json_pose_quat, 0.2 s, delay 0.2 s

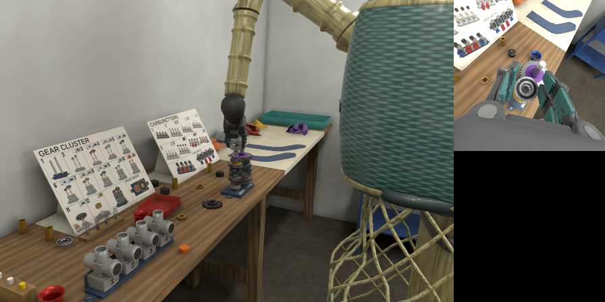R 571 -360 224, 10 -69 -72, -99 -15 0, 46. Base. Camera 247 1049 601, 24 -93 -28, -97 -25 2
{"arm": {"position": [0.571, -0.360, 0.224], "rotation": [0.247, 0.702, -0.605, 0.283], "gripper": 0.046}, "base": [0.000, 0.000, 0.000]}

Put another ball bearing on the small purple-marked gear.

{"arm": {"position": [0.570, -0.360, 0.200], "rotation": [0.247, 0.702, -0.605, 0.282], "gripper": 0.036}}
